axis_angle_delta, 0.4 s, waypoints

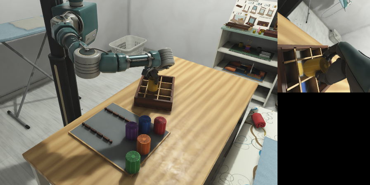R 511 -104 126, 14 30 -94, -78 62 8, 35, tips 17 21 125, 21 72 126, 4 71 126, -10 40 66, -21 39 59. Base. Camera 688 -1043 689, -21 80 -56, 96 28 4

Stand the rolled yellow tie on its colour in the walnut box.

position: -0.2 0.1 -2.3; rotation: -0.22 -0.34 -0.91 0.3; gripper: 3.2; thumb: 0.0 0.1 -0.1; index: 0.0 -0.1 0.0; middle: 0.0 -0.1 0.0; ring: 0.0 0.0 0.0; little: 0.0 0.0 0.0
base: 0.0 0.0 0.1
